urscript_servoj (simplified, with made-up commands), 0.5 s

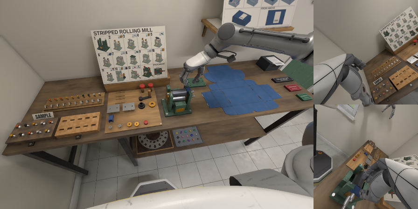R joints 68 76 -63 111 120 -60 -49, 571 -253 191, 2 0 -100, -2 100 0, 30, tips 15 28 134, 25 74 136, 7 73 135, -11 44 64. L joints -2 89 48 122 95 -97 32, 435 516 445, 0 0 -100, -100 0 0, 104, tips 9 10 133, 25 -112 135, 6 -113 135, -11 -113 131. Torso joints 719. Base. Head -9 51. Camera 129 -11 603, 61 -10 -78, -16 -99 0
right: servoj([1.1847, 1.3258, -1.1065, 1.9400, 2.0877, -1.0539, -0.8581])
right: rq_move(182)
right: set_thumb([0.015, 0.028, 0.134])
right: set_index([0.025, 0.074, 0.136])
right: set_middle([0.007, 0.073, 0.135])
right: set_ring([-0.011, 0.044, 0.064])
left: servoj([-0.0394, 1.5606, 0.8332, 2.1374, 1.6508, -1.6966, 0.5567])
left: rq_move(0)
left: set_thumb([0.009, 0.010, 0.133])
left: set_index([0.025, -0.112, 0.135])
left: set_middle([0.006, -0.113, 0.135])
left: set_ring([-0.011, -0.113, 0.131])
set_torso([0.719])
set_base([0.000, 0.000, 0.0000])
set_head([-0.1577, 0.8966])

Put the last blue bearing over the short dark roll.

right: servoj([1.2838, 1.1837, -1.1857, 2.0534, 1.9276, -0.9457, -0.5690])
right: set_thumb([0.015, 0.028, 0.135])
right: set_middle([0.007, 0.074, 0.135])
right: set_ring([-0.011, 0.044, 0.071])
left: servoj([-0.0383, 1.5628, 0.8335, 2.1361, 1.6525, -1.6969, 0.5572])
set_torso([0.718])
set_base([0.000, 0.000, 0.0001])
